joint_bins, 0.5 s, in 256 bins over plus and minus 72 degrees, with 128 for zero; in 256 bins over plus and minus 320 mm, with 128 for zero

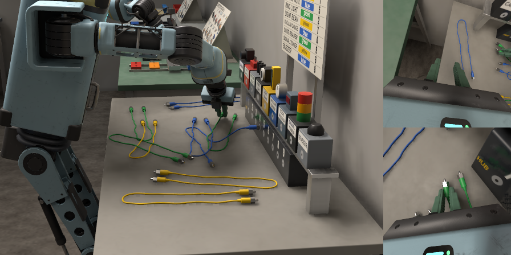R joints 102 4 -118 76 -93 28 10, 522 107 27, 23 51 -83, 92 -39 2, 12. L joints 114 102 -100 141 -116 65 45, 366 416 195, 56 1 -83, 2 -100 0, 33. Torso joints 486. Base. Camera 247 -1784 649, 8 94 -33, 100 -9 0

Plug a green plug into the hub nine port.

152 149 126 160 119 134 160 0 128 128 128 128 128 128 128 76 128 128 128 128
